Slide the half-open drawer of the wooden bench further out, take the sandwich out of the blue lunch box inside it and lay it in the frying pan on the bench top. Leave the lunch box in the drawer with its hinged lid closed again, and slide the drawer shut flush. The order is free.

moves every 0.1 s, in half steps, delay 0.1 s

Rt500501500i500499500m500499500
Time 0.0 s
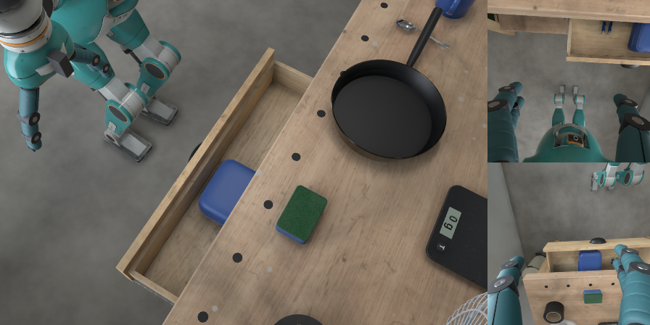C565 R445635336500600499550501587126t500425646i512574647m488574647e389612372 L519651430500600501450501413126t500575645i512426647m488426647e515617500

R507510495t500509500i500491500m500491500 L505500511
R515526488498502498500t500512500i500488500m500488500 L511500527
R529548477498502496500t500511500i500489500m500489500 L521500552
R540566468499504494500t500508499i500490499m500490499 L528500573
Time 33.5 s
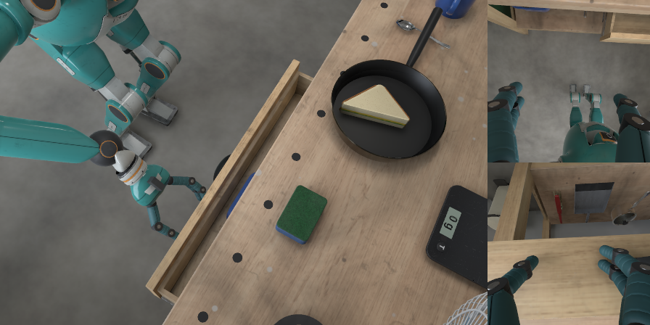C565 R481732326568563463548500588087t500447646i512552646m488551647e376659346 L533651468500600501450501413126t500575645i512426647m488426647e522622535

R518500484495504493500e501540494
R520500486497502494500m500499500e498540496
R537500476496502496500e511556493 Le502506498
R560500462e533582489
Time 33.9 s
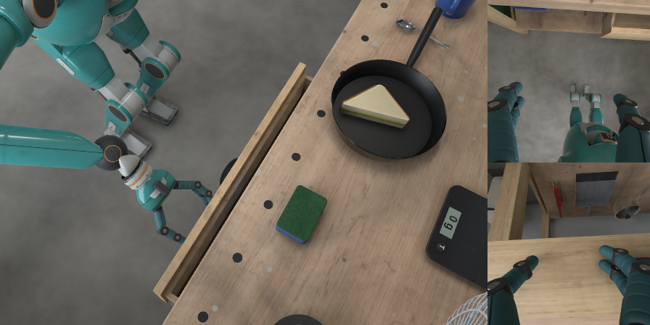C565 R485732323571558461549500587088t500447646i512552646m488552647e375667345 L533651467500600501450501413126t500575645i512426647m488426647e522622535

R577500452e549598491
R579500452m500497501e557590496
R566500463
R551500473m500496501
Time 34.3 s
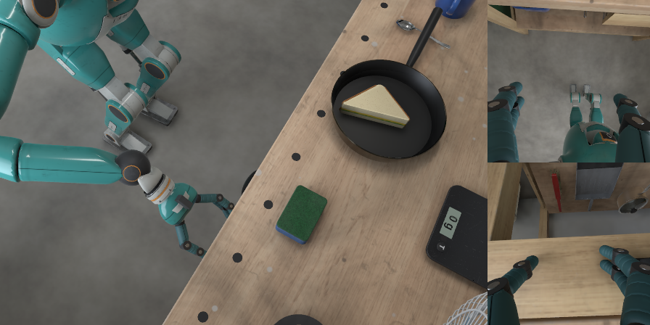C565 R499732315572557460549500587089t500447646i512552646m488554646e384684343 L533651467500600501450501413126t500575645i512426647m488426647e522622535

R538500480m500496501
R530500483
R519500488m500496500
Rm500499500
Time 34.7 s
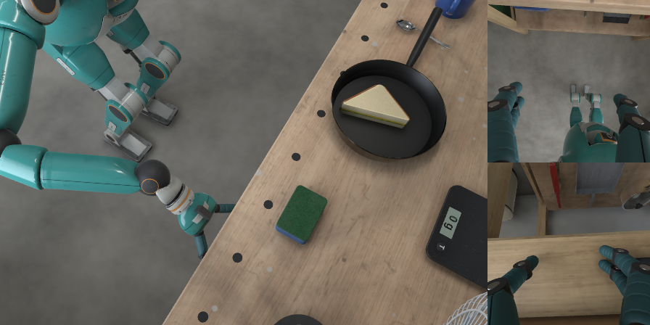C565 R508732310571557459549501587087t500447646i512552646m488551647e392690343 L533651467500600501450501413126t500575645i512426647m488426647e522622535

Rm500501500
R500500502502500500500m500503500
hold
hold
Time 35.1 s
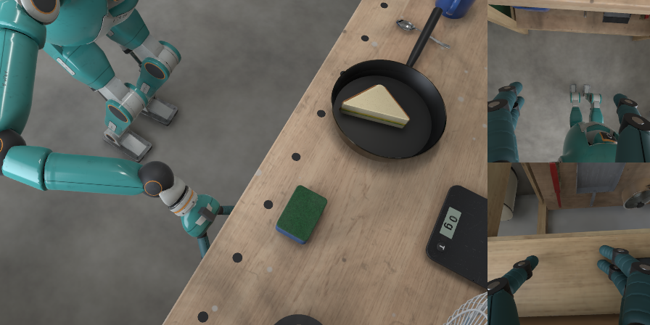C565 R509732309571557459549500587087t500447646i512552646m488551647e394690343 L533651467500600501450501413126t500575645i512426647m488426647e522622535

R483498508
R466496519
R445494530e444468500
R430494539e433460503
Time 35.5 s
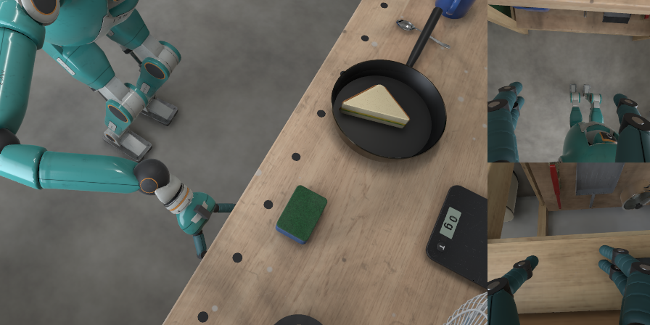C565 R505732311571558460549500587088t500447646i512552646m488552647e390689343 L533651467500600501450501413126t500575645i512426647m488426647e522622535

R423492542e429464509
R427494541500500500500e428478515
R444494532e444492514
R463496522e465498510
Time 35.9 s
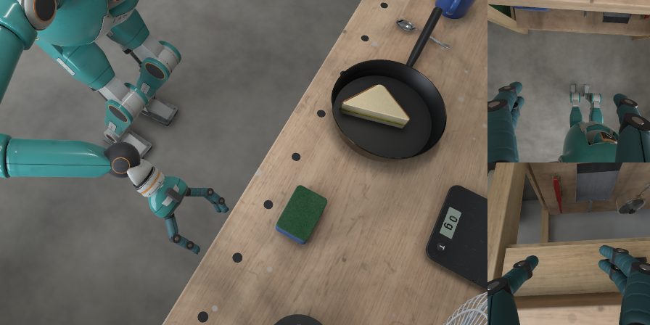C565 R489731320571558460549500587088t500447646i512552646m488552647e375682345 L533651467500600501450501413126t500575645i512426647m488426647e522622535

R483500510e479502506
R494498501
hold
hold
